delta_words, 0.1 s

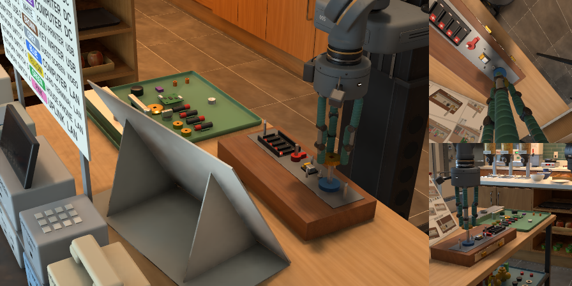R 238 619 1069, -1 100 -1, 88 1 47, 36. Camera 1567, 0 49 87, 100 -1 0

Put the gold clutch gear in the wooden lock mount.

R right 1 down 6 away 1 tipaway 0 close 9
